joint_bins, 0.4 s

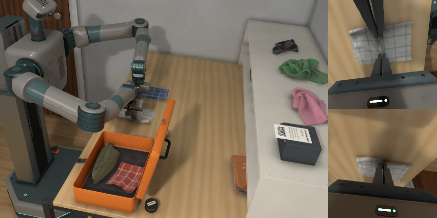R joints 91 27 -103 113 -93 51 -4, 523 37 18, 0 46 -89, -100 0 0, 5. L joints 97 33 -108 116 90 -74 -8, 523 122 17, 0 -2 -100, -100 1 0, 4. Torso joints 590. Base. Camera 871 -1343 1068, -11 81 -57, 98 18 6

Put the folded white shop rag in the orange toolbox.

134 129 133 130 135 133 128 13 134 129 133 129 136 123 127 0 128 128 128 128
